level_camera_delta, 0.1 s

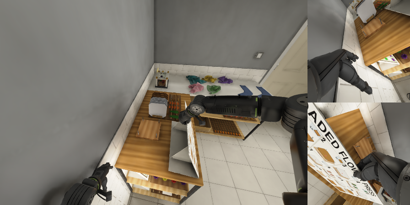R 208 506 420, 46 85 27, -89 43 17, 0, tips 13 34 105, 19 44 105, 6 44 106, -8 35 47, -18 35 43. L -225 611 155, 0 100 0, 6 0 -100, 81, tips 13 10 103, 18 -89 104, 3 -90 105, -11 -90 102, -24 -88 86. Base. Head -4 39. Camera 1593, 0 63 77, 100 0 0

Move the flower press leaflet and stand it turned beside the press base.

R519492496502500509500t505532482i497485493m498484490r499501500l500500500 L500500500500500500500 B500500500
